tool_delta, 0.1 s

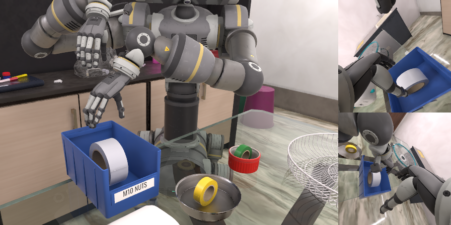R -183 134 762, 0 100 0, -6 0 -100, 81, tips 13 -10 103, 18 89 104, 3 90 105, -11 90 102, -24 88 86. L -147 253 648, 0 100 0, 76 -1 65, 74, tips 13 4 104, 18 -83 105, 3 -82 105, -10 -83 102, -23 -83 88. Camera 432, 1 34 94, 100 -3 0

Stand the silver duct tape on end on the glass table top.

R500500500 L501496500501500501499t500500500i500500499m500500500r500501500l500500500
